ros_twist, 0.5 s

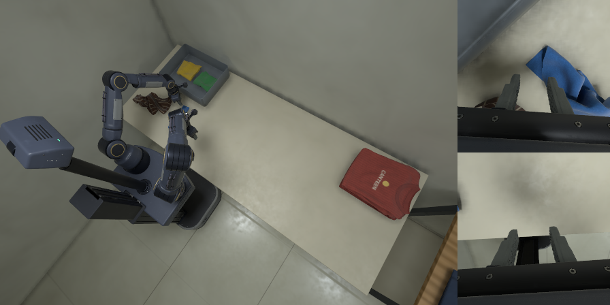R 359 -79 263, 0 0 -100, 1 -100 0, 44. L 551 242 84, 0 0 -100, -69 -72 0, 38. Base. Camera 180 -630 1341, 18 28 -94, 56 -82 -13

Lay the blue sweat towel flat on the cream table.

right_twist: {linear: {x: 0.000, y: 0.000, z: 0.000}, angular: {x: 0.00, y: 0.00, z: 0.00}}
right_gripper: {position: 0.044}
left_twist: {linear: {x: 0.012, y: 0.017, z: -0.105}, angular: {x: -0.02, y: 0.00, z: 0.10}}
left_gripper: {position: 0.038}
cmd_vel: {linear: {x: 0.000, y: 0.000}, angular: {z: 0.000}}
